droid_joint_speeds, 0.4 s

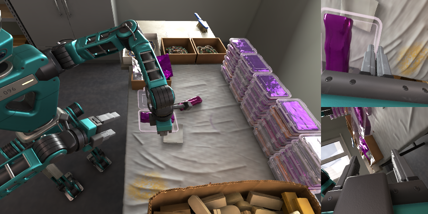R joints 84 20 -83 103 -81 34 -105, 400 160 186, 0 89 -45, 0 -45 -89, 69. L joints 118 37 -124 76 -70 82 78, 543 282 144, 2 10 -99, 72 -69 -6, 6. Torso joints 72. Camera 729 -4 698, -38 52 -77, 77 64 5

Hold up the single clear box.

[-0.44, -0.07, 0.12, -0.13, 0.08, -0.34, -0.49, 0.30, 0.04, 0.17, 0.03, 0.18, -0.16, 0.17, 0.74, 0.96, 0.001]
